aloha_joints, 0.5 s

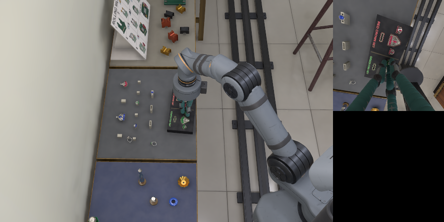R joints -29 0 44 79 -18 67 151, 580 292 36, 0 0 -100, 64 -77 0, 11. Torso joints 624. Base. Camera -232 526 1345, 53 -10 -84, -23 -97 -3
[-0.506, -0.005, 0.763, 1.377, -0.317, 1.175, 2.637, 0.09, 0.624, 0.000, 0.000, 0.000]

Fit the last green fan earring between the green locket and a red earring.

[-0.505, -0.006, 0.753, 1.367, -0.326, 1.199, 2.629, 0.06, 0.624, 0.000, 0.000, 0.000]
